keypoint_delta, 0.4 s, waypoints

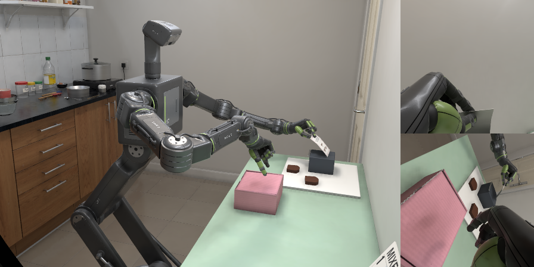R 247 505 1348, 45 88 -13, 28 0 96, 45, tips 15 5 125, 15 88 125, 7 43 74, -10 40 66, -21 39 59. L 533 495 1748, 46 44 -77, -52 84 17, 0, tips 15 -41 123, 17 -51 125, 7 -44 67, -10 -40 60, -21 -40 54. Base. Camera 662, 0 27 96, 100 -2 0

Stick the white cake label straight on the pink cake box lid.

R500500500498500496501500505t500500500i500500500m500500500r500500500l500500500 L511477496499500500499500500t501490496i501511496m500500496r500499498l500499497 B500500500
